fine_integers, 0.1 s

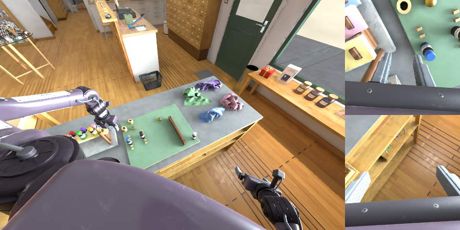R 369 -259 193, 64 0 -77, 1 -100 0, 110. L 308 527 163, 1 0 -100, 34 -94 0, 36. Base. Camera 120 33 795, 56 25 -79, 41 -91 0
36938,-25940,19300,29500,110,10735,11000,30810,52721,16311,-30946,-5375,-100,3558,0,0,0

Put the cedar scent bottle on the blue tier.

36943,-25918,19300,29502,110,10742,11000,30784,48521,14694,-30978,-5375,-108,3558,0,1,2
